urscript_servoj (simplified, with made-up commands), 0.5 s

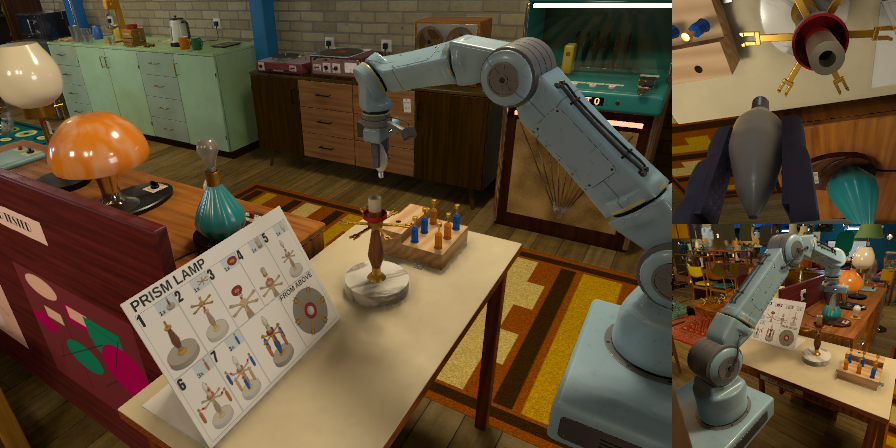R joints 7 43 -5 62 -23 90 -41, 679 -104 330, 0 0 -100, -4 100 0, 33. Torso joints 525. Camera 114 850 760, 52 -71 -47, -82 -56 -6
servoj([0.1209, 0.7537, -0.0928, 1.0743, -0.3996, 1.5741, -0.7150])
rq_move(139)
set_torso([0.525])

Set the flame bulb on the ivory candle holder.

servoj([0.0603, 0.6840, -0.0369, 1.2352, -0.3919, 1.4585, -0.7681])
rq_move(144)
